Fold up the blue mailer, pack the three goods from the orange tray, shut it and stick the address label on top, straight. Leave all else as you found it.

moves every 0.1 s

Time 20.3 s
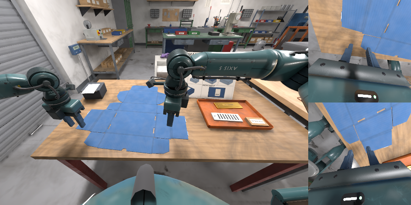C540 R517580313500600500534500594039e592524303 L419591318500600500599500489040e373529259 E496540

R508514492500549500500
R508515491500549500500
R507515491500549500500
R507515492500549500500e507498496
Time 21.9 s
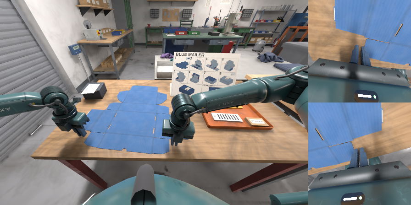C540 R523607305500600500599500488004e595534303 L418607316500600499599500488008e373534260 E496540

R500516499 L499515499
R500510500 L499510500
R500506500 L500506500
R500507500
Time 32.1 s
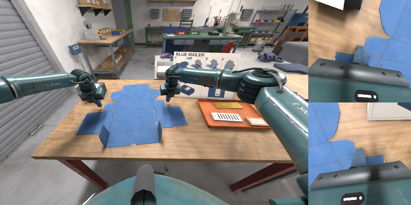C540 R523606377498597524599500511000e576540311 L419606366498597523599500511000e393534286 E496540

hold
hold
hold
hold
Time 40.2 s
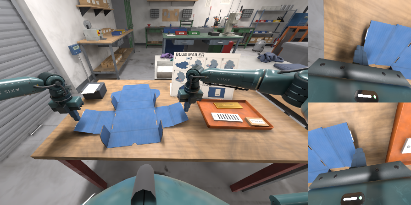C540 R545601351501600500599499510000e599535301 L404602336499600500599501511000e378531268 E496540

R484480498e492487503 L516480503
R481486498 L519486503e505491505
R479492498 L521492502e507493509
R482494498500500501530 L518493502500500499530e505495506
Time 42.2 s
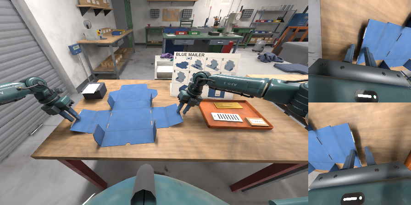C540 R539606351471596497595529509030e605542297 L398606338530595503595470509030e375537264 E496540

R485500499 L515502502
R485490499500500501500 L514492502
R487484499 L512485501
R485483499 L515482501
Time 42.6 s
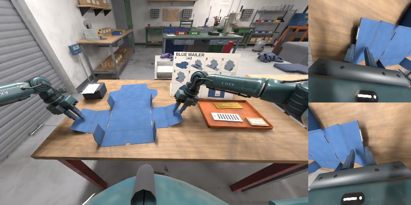C540 R532604350466594497594534508030e603541299 L405604339534594503594466508030e375537265 E496540

R481484498500500500490 L519483502500500499490
R478484498 L522485502
R477485498500500500473 L522486502500500500474e504490505
R485491499 L515491501
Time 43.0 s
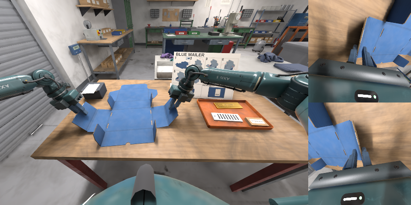C540 R523597349466594497594534508011e598538302 L413597340534594503594466508012e377534266 E496540

hold
hold
R498498500500500500500 L503498500
R493487500500500497500 L507487501499501503500
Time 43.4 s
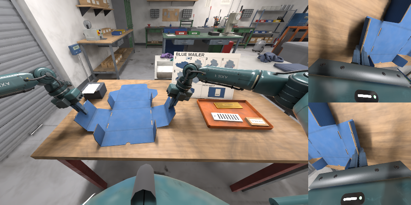C540 R522596349467594497594533508002e598538302 L414596340533594503594466508002e377532267 E496540

R487476499500500493500 L513476502499501507500
R479471499501501490500 L521472502499500510500
R473473498501501488500 L527473502499500512500
R466476498501500487500e453474513 L533476503499501513500
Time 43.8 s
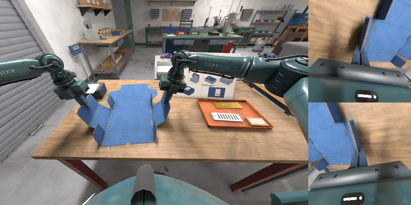C540 R516586349479598498597521509002e586529307 L421586341521598502597479509002e382525272 E496540

R462481497501500487500 L537482504499501513500
R461488497501501488500 L538489504499501512500
R465495497501501490500 L535495503500501511500
R477499499501501493500 L523498502500501507500
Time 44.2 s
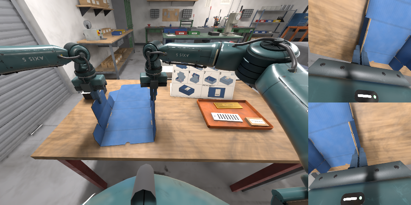C540 R498579347501600500600499509002e564522311 L438580342499600499600501509002e394518283 E496540

R493500500501501497518 L508500501500501502518
R518502502500501502500 L482503498500500498500
R539505503499500504500 L461505496500500496500e475506479
R543503503499500503500 L458502496
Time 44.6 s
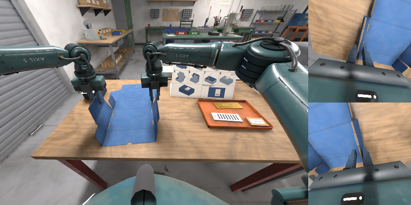C540 R504580348501600500600499508020e569522310 L432581341499600499600501509020e391518280 E496540

R535496503 L466495497
R521479502 L478480498
R505467500500500500540 L491468496500501500480
R477475494500500500540 L504477481500506499500
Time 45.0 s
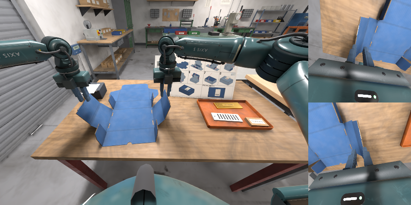C540 R514573349500600500600500508023e577519308 L422573340500600500600500508020e386517275 E496540

R452492488500500500540 L513495465499513498500
R440505485500500500540 L515504457498525498500
R441513486500500500540 L517504455497535497500e487504482
R453529489500500500540 L518503455496539496500e489504484
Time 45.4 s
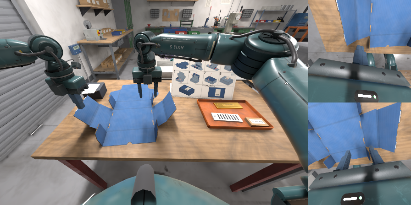C540 R491573343500600500600500509059e559519310 L428572323502600497596497474000e380518266 E496540

R466545493500500500540 L518505456496540496500e491506487
R480557497 L518510457496541496500e492508490
R489559498 L517517460496541496500e494509494
R495548499 L515528469495540495500e497511501
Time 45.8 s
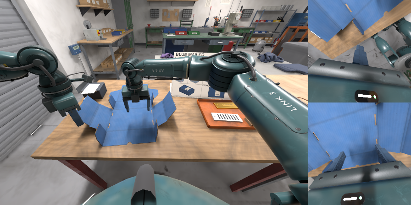C540 R480595341500600499600500508095e549530312 L436577305504599490564490424000e377521262 E496540

R497533500 L513538479495540495500
R499516501 L510543488496537496500
R500505500 L508544493497532497500
R500500500 L505535496499519498500
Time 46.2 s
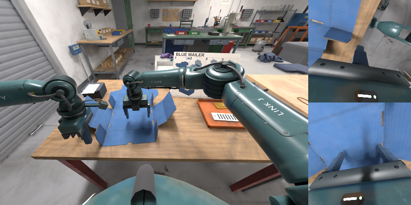C540 R480604341500600500600500508099e548535312 L440594298502598483514483403000e378528267 E496540

L503524498
L502512499
L501504500
L500501500
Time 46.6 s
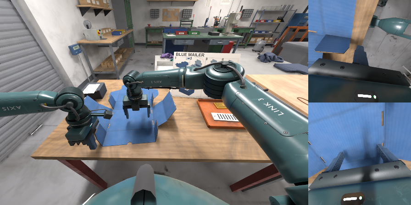C540 R480604341500600500600500508099e548535312 L441601298501598483508483402000e378531269 E496540

hold
hold
hold
R504511502
R507521504 L500500501
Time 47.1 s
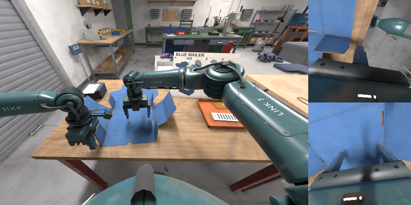C540 R480605341500600500600500508099e548536313 L441601298501598483508483402000e378531269 E496540

R505520503 L502500506
R502513501 L503500511500501500500e507496509
R500509500 L502500511
R500508500 L500499509
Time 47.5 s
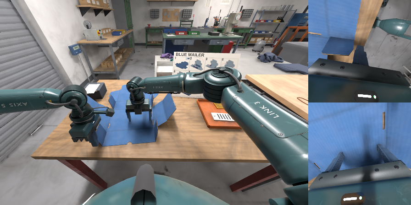C540 R481612342500600500600500508099e548539313 L442601301501598483508483402000e380530272 E496540

L499495510501500500500
L499489512503500500500
L499486515504500500500
L498485519505500500500
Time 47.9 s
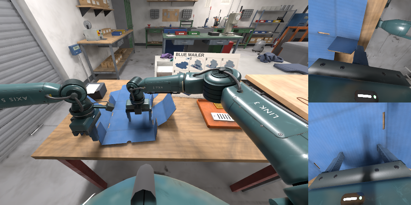C540 R481611342499600500600501508099e548539313 L442597306501599486508486401000e381528272 E496540

L498485524506500501500
L498486527506500501500
R501509499 L498489530507500500500
L498493531507500500500
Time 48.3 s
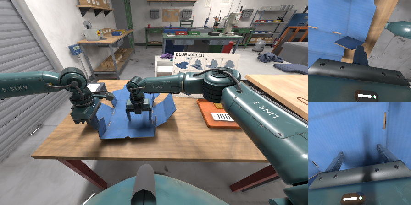C540 R481611343499600500600500507099e548539313 L441591316500600494507494400000e382526274 E496540

L497499533505500500500e508496509
L497505533504500500500
L497510530
L497510526
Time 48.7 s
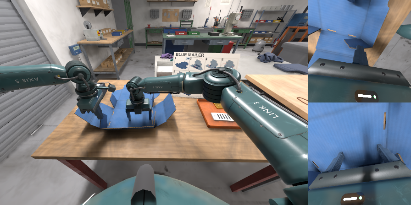C540 R481611343499600500600501507099e548539313 L440590329501600500508500400000e386525278 E496540

L496498526501500501500
L496484530503500501500
L497482542508500501500
L496490553512500501500
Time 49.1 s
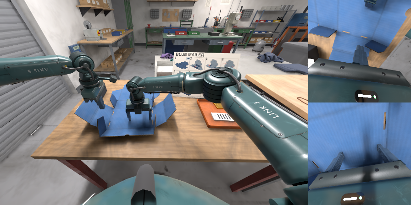C540 R481611343499600500600500507099e548539313 L439585342499600506508506400000e391524283 E496540

L495497558514500501500e517498515
L495500560514500501500
L495503560514500501500
L496509559514500501500
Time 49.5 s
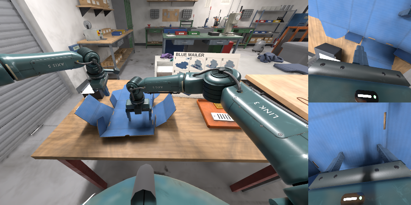C540 R481612343499600500600500507099e548539313 L437584364498597523508523403000e399525290 E496540

L496522552512500501500
L497534542508500501500
L497537528
L499531514502501500500
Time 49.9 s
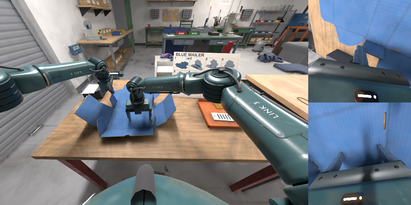C540 R481612343499600500600501507099e548539313 L436596385497593536508536407000e409534297 E496540

L500519501
L500507492500500500500
L501503487496500500500
L502498484493500500500
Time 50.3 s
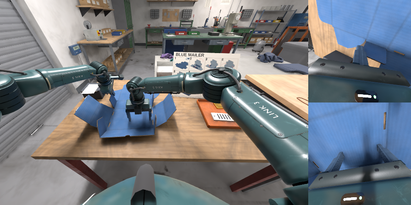C540 R481612342499600500600501508099e548539313 L435598384497593537507537407000e407535297 E496540

L503493483491500499500
L502489481489500499500
L502489478487500499500
L502490477487500499500
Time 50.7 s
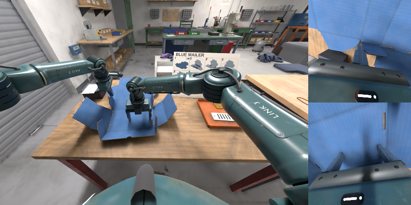C540 R481611342500600500600500509099e548539313 L436593377498597524508524403000e407532296 E496540

L503492475487500499500
L502494473486500499500
L502498472487500499500
L502502472488500499500
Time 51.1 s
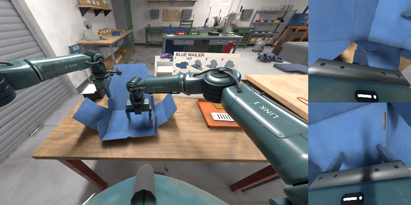C540 R481612342500600500600501509099e548539313 L437590367499600507508507401000e406530295 E496540

L502506473492500499500
L502508474e485495490
L501511477e485497490
L501512481498500500500
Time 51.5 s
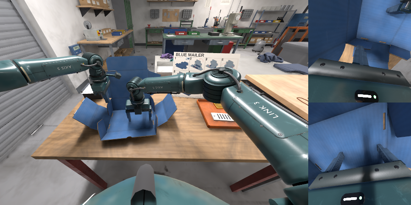C540 R481612342499600500600501509099e548539313 L438591357500600501508501400000e400529292 E496540

L500512485496500500500
L500511489495500500540
L500509492493500500540
L500507493492500499540
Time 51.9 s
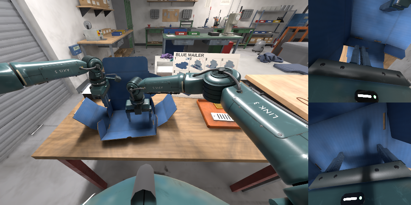C540 R481612342499600500600501509099e548539313 L438593352500600496508496400011e399529291 E496540

L499507494492500499540
L500507493492500500540
L500507492491500500500
R501506501500501499500 L500507492491500500500
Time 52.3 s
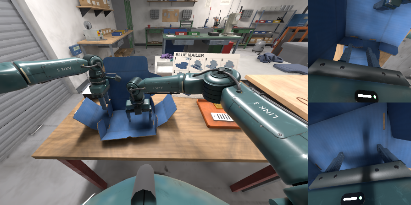C540 R481612343499600500600501509099e548540314 L439591349501599486508486401047e401530293 E496540

R501492501501501499500 L499508492492500500500
R499476499503501500500 L499508491493500500500
R492461488504501501500e504471498 L499508491494500500500
R487460474505500500500e500468496 L500508492496500500500
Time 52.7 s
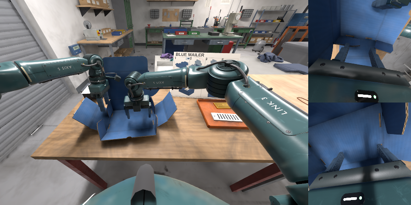C540 R481605341499600503600500508099e550532313 L439591346502598480508480402060e401529292 E496540

R479474459505500500500e492474495 L499508494
R474490448505500500500 L499509496
R472498444505500500500
R472501444505500500500
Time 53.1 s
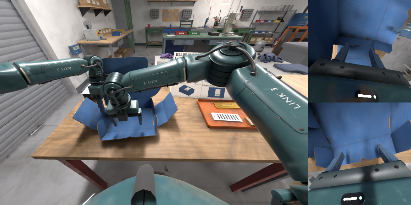C540 R470595319499599512600500508099e544523310 L439591345502598480507480402060e400530292 E496540

R475513450505501501500
R480525460505501501500
R489530478503500500500
R496527493502500500500
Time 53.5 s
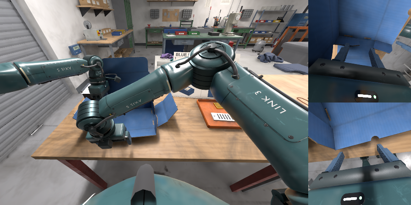C540 R462603302499598520600500508099e532524307 L439591345502598480507480402060e401530292 E496540

R500518500
R500507501
hold
hold
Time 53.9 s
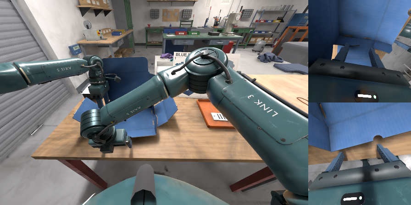C540 R462608301499598521600500507099e530526307 L439591345502598480507480402060e400530292 E496540

R500501501
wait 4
R499501502
hold
hold
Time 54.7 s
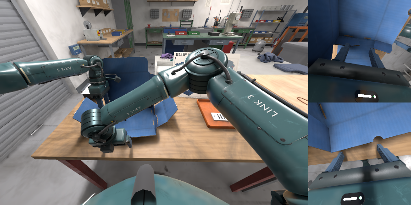C540 R462608302499598521600500507099e530526307 L439591345502598480507480402060e400530292 E496540

R500501500
hold
R502500501500498500500 L499508496
R505500503500496500500 L500509492
R505497507502496500500 L500509491
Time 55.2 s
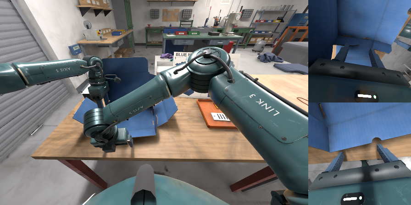C540 R463608302498598521599500511099e532526307 L439592343502598480508480402060e400530291 E496540

R501492512506498500500
R499487516509499501500
R498484517512500502500
R497484520514500502500
